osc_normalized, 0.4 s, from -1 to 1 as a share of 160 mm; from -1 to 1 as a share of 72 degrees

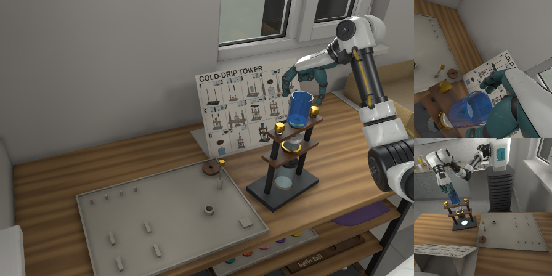R 577 -423 345, 2 -1 -100, 88 48 1, 74, tips 15 2 124, 24 91 125, 7 91 125, -10 42 59, -22 41 53. Base. Camera 11 274 825, 66 -45 -60, -54 -84 4

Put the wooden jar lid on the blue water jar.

[-0.002, 0.004, 0.161, 0.009, 0.014, 0.000, -0.55, -0.001, 0.007, 0.000, 0.000, -0.006, 0.001, 0.000, -0.007, 0.001, 0.001, -0.008, 0.031, 0.003, -0.007, 0.030, 0.000, 0.000, 0.000]
